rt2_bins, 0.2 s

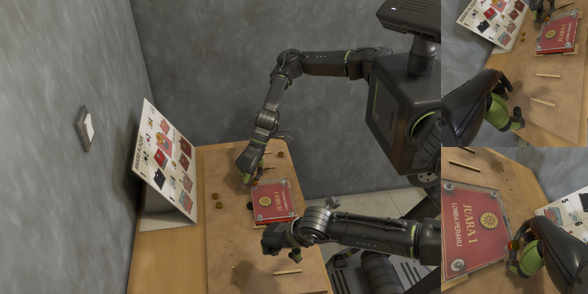R 485 -77 46, 1 0 -100, 69 72 1, 9, tips 18 30 107, 18 63 108, 6 45 63, -10 42 56, -22 42 50. L 450 295 130, 0 -1 -100, -69 73 -1, 21, tips 17 -21 107, 17 -72 108, 6 -44 74, -10 -40 67, -22 -39 60. Base. Camera 550 970 992, 2 -80 -59, -99 6 -11

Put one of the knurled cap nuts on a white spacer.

0 127 127 128 127 130 92 255 128 128 128 128 128 128 128 128 128 128 128 128 128 128 128 128 128 128 128 128 128 198 128 128 128 128 128 128 128 128 128 128 128 128 128 128 128 128 128 128
